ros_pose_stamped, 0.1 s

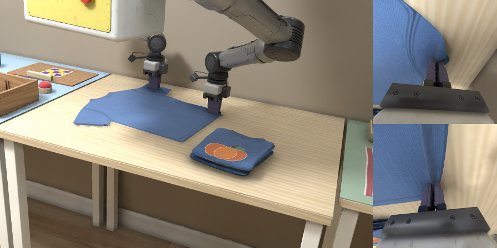R 496 -100 797, 1 0 -100, 100 6 1, 5. L 548 197 807, 0 0 -100, 100 6 0, 4. Base. Camera -785 -737 1325, 80 46 -38, 53 -85 8
right_pose: {position: {x: 0.4964, y: -0.0997, z: 0.7974}, orientation: {x: 0.687, y: 0.727, z: 0.002, w: 0.001}}
right_gripper: {position: 0.0052}
left_pose: {position: {x: 0.5476, y: 0.1972, z: 0.8074}, orientation: {x: 0.687, y: 0.727, z: 0.000, w: 0.002}}
left_gripper: {position: 0.0039}
base: {forward: 0.0000, left: 0.0000, turn_left: 0.000}

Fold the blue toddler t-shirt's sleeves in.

right_pose: {position: {x: 0.4930, y: -0.1004, z: 0.8004}, orientation: {x: 0.687, y: 0.727, z: 0.010, w: 0.012}}
right_gripper: {position: 0.0071}
left_pose: {position: {x: 0.5401, y: 0.1967, z: 0.8204}, orientation: {x: 0.687, y: 0.726, z: 0.014, w: 0.013}}
left_gripper: {position: 0.0008}
